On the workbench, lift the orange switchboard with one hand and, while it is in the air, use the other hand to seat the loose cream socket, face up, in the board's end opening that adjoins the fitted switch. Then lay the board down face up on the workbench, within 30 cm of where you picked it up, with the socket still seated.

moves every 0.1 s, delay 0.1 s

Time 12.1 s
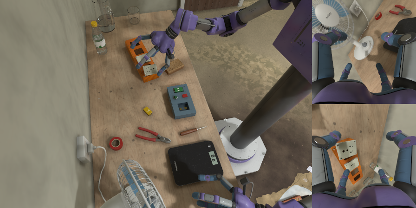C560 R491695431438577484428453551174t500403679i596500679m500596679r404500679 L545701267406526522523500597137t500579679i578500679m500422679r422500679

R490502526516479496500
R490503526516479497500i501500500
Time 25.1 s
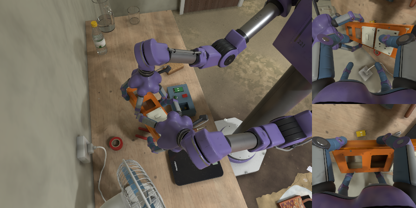C560 R490692367489599492481490402127t500422679i569491679m493569679r432509678 L505671330456567560583556498120t500570679i570500678m500430678r430500679

Rt498518499 L497508498
Rt498518499
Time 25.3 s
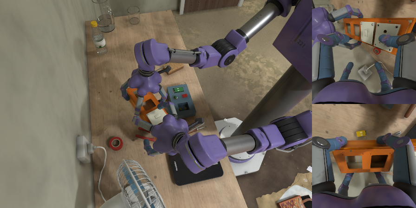C560 R490692367489599492481490402127t500422679i569491679m493569679r432509678 L502673328456567560583556498120t500570679i570500678m500430678r430500679

Rt498518499
Rt498518499
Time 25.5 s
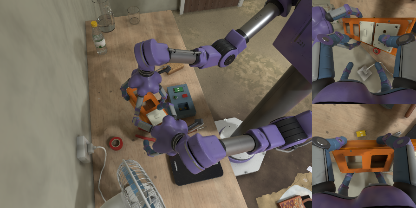C560 R490692367489599493480491402127t500422679i569491679m493569679r432509678 L502674328456567560583556498120t500570679i570500678m500430678r430500679

R500498500t498518499
Rt498518499 L500499500
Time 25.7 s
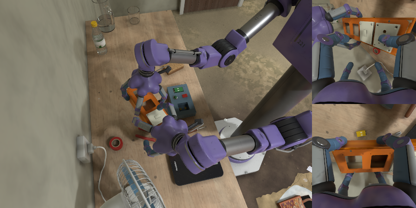C560 R490692367489599493480491402127t500422679i569491679m493569679r432509678 L502674328456567560583556498120t500570679i570500678m500430678r430500679

Rt498518499 L502492498
R500499502t498518499 L505483496
